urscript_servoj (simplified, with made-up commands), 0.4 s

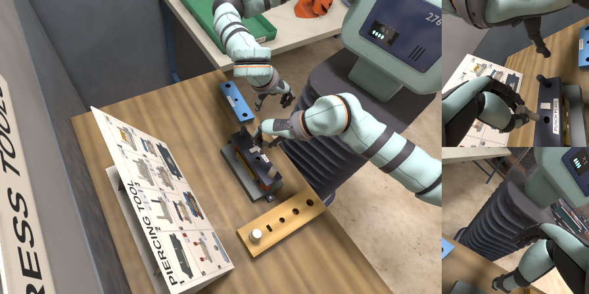R joints 50 43 -46 107 151 -129 -38, 322 -130 189, 0 0 -100, -91 41 0, 65, tips 13 1 104, 20 78 106, 5 78 105. L joints 67 32 -68 106 71 -69 51, 420 -56 181, 2 -2 -100, -55 83 -3, 12, tips 14 -26 104, 20 -51 105, 5 -50 105. Torso joints 374. Base. Camera 784 114 741, -40 -35 -85, -75 66 9
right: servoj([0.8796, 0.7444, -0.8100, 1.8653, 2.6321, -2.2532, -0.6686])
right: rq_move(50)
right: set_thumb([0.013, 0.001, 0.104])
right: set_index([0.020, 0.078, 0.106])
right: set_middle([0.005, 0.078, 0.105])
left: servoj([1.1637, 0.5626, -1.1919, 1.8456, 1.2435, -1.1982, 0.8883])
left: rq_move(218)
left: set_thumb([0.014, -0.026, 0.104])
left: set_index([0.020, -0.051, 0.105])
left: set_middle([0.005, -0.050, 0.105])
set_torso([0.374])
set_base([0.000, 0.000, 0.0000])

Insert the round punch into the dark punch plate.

right: servoj([0.8786, 0.7449, -0.8091, 1.8656, 2.6321, -2.2531, -0.6694])
right: rq_move(51)
left: servoj([1.1078, 0.5265, -1.2156, 1.8134, 1.1507, -1.1566, 0.8755])
left: rq_move(255)
left: set_thumb([0.014, -0.044, 0.098])
left: set_index([0.018, -0.041, 0.102])
left: set_middle([0.004, -0.039, 0.100])
set_base([0.000, 0.000, -0.0004])
